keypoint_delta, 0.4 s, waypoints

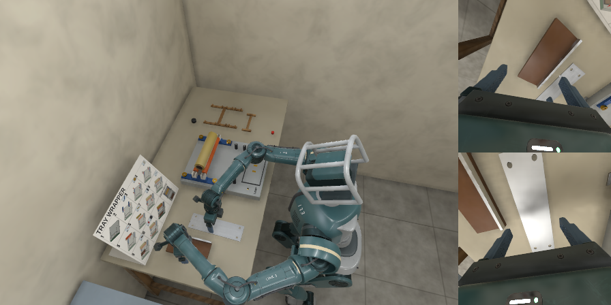R -126 1257 593, 0 100 -1, 29 1 96, 96. L -246 1212 448, 3 99 11, -10 -10 99, 106. Base. Camera 1334, -4 78 62, 100 5 0

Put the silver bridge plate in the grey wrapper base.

R498565501500501502500500502 L498513544531511480457493482 B500500500
